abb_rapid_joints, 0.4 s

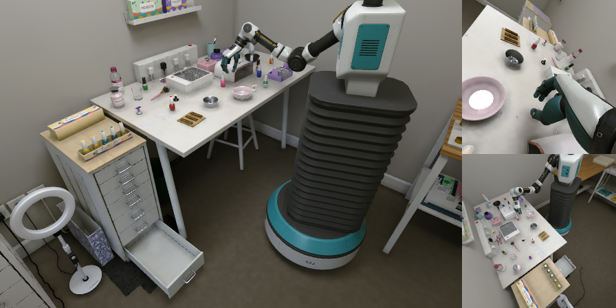R joints 41 21 81 46 -88 -39, 603 -296 857, 3 4 -100, 75 66 5, 23, tips 15 28 125, 24 66 125, 6 66 126, -10 40 66, -21 39 60. Torso joints 299. Base. Camera 203 1158 1456, 20 -76 -62, -96 -27 1
MoveAbsJ [40.8,20.6,80.8,46.0,-88.1,-38.6], vmax, fine, tool0;
g_MoveTo 23.3;
Set_thumb [15.0,27.7,124.5];
Set_index [23.9,66.1,125.0];
Set_middle [6.5,65.8,125.7];
Set_ring [-9.6,40.4,66.0];
Set_little [-21.0,38.7,60.0];
Set_torso [299.0];
Set_base [0.0,0.0,0.0];

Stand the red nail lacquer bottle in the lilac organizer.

MoveAbsJ [50.5,5.9,66.3,27.2,-79.9,-34.1], vmax, fine, tool0;
g_MoveTo 23.7;
Set_thumb [14.9,27.8,124.5];
Set_index [23.9,66.2,124.9];
Set_little [-20.8,38.6,60.0];
